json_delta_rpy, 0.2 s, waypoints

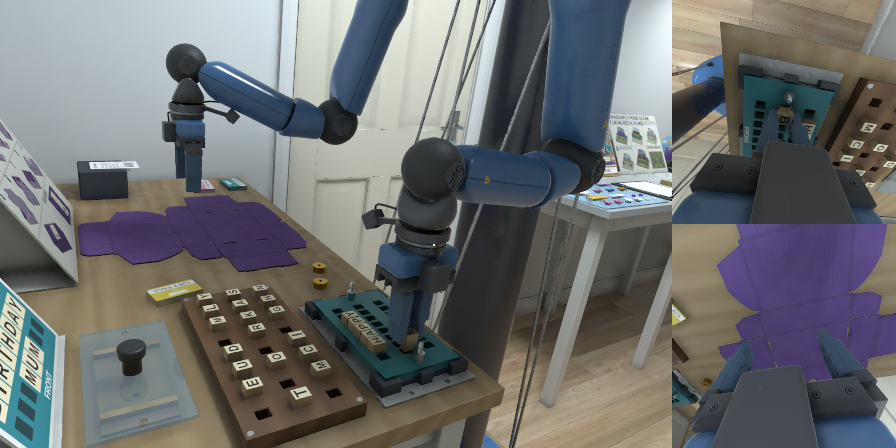R 475 -283 111, 0 0 -100, 0 -100 0, 94. L 292 245 33, 0 0 -100, 100 2 0, 19. Base. Camera 663 676 369, -47 -82 -33, -88 46 9

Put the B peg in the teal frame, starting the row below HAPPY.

{"right": {"position": {"x": 0.3, "y": 0.1, "z": -0.1}}, "left": {"position": {"x": 0.5, "y": -0.3, "z": -11.8}, "grip": 0.00}}
